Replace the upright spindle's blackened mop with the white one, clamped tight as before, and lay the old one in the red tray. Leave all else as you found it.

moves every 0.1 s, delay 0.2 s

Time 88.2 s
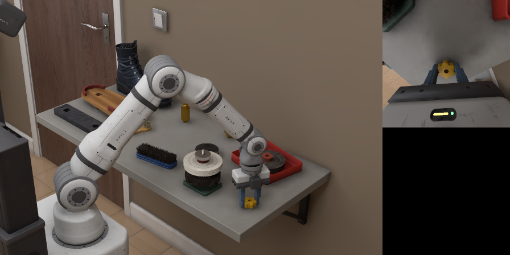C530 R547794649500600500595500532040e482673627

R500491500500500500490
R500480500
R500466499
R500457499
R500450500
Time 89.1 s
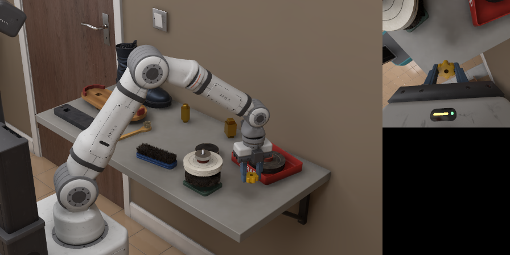C530 R547767650500600500594500533039e471665624

R476473519499470500500
R471486523499463500500
R469494524500461500500
R469499524500460501500
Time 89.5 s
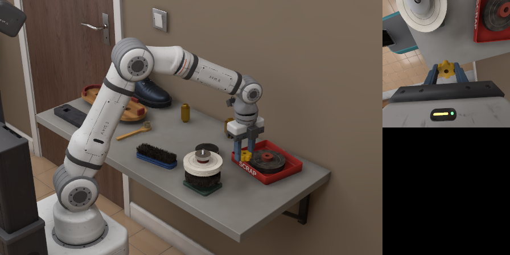C530 R540752655500600500578500562039e461659623

R468500524500460501500
R468500525500460501500
R468499524501460501500
R470499524501461500500
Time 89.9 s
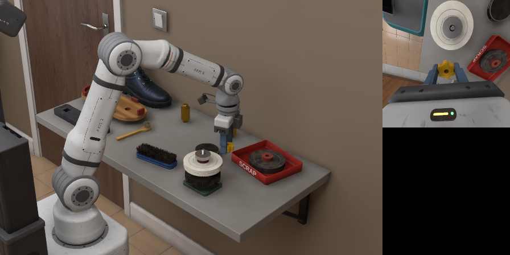C530 R526751666500600499530501595039e453656624

R472501522500464500500
R478504517500472500500
R484508512500480501500
R491511507500488501500
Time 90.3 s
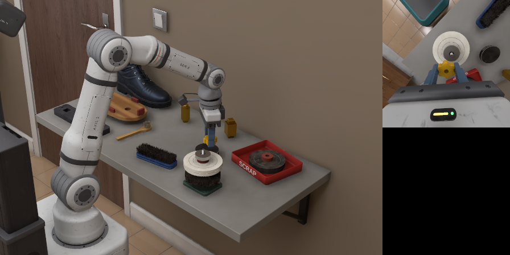C530 R513752675501600499476501597039e446654625

R495513504500494500500
R498509501501497500500
hold
hold
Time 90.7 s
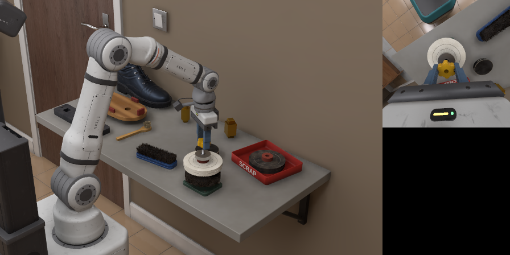C530 R510757678500600499460500592039e446654627

R500500500
hold
R499501499
R498502499
R499503499
R500504500
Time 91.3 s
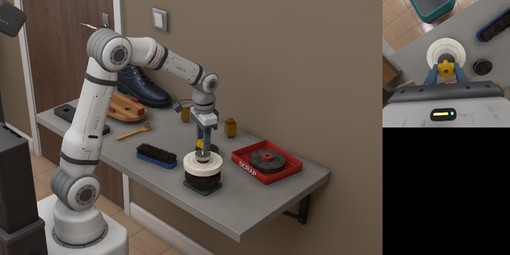C530 R510757678500600500460500592039e446654627

R500505500
R500505500
R500504500
R500504500
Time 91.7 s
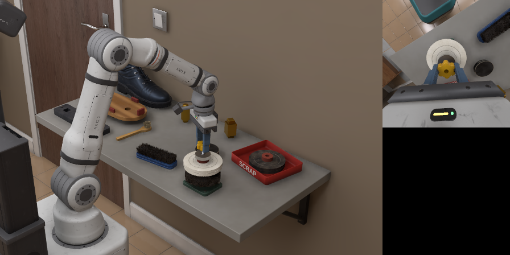C530 R509759677500600500460500592039e446655627

R499504500
R499504500
R500503500
R500502500499500500500
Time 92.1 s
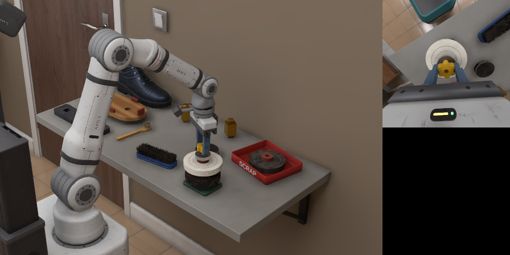C530 R509761678500600500460500592039e447655628

R500500500500500500500
hold
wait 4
R500500500499504500500
R500500500499523500500
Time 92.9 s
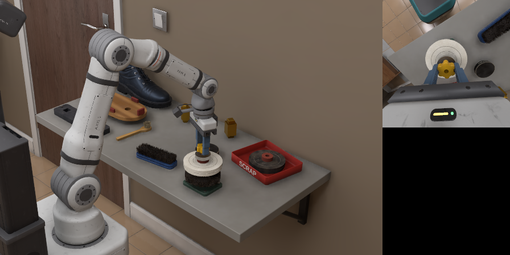C530 R509761678500600500460500592039e447655628

R500500500499544500500
R500500499499554500500
R500500499499556500500
R500500498499556500500
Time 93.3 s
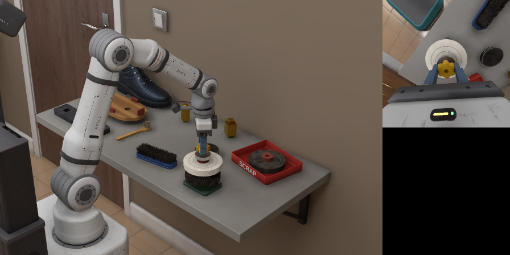C530 R509761678500600500502500600039e447655628

R500500498499556500500
R500500497499556500500
R499500497499556500500
R499500496499556500500
